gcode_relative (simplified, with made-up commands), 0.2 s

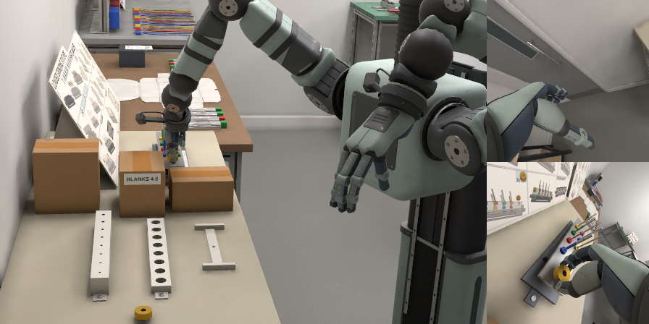R 296 -540 66, -1 1 -100, -46 -89 -1, 23, tips 10 19 104, 20 55 105, 5 54 105, -8 36 47. L 471 382 329, 0 0 -100, -97 -23 1, 81, tips 13 10 103, 18 -89 104, 3 -89 105, -11 -90 102. Base. Camera 1135 1159 718, -49 -80 -33, -86 51 4

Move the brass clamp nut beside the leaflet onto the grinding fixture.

T1 G91 G1 X-0.1 Y-0.3 Z1.1 A-0.3 B0.1 C-23.4 S7.8
